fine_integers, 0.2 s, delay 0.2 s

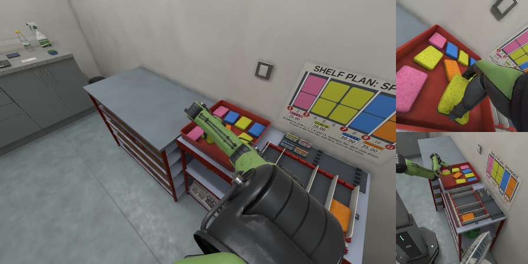R 430 -558 108, -10 -1 -99, -20 -98 3, 95, tips 15 -8 124, 21 101 125, 4 102 125, -13 98 121. Base. Head -49 46. Camera 103 -61 716, 46 -52 -72, -75 -66 0
42980,-55846,10833,30980,-3152,-1599,9489,1498,-841,12385,2095,10073,12525,383,10223,12498,-1292,9775,12107,0,0,0,-8508,7982

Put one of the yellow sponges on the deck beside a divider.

42970,-55848,10793,31004,-3143,-1591,9064,1455,-469,12460,2105,9961,12571,382,10129,12504,-1290,9530,12120,-240,0,-13,-8498,7982
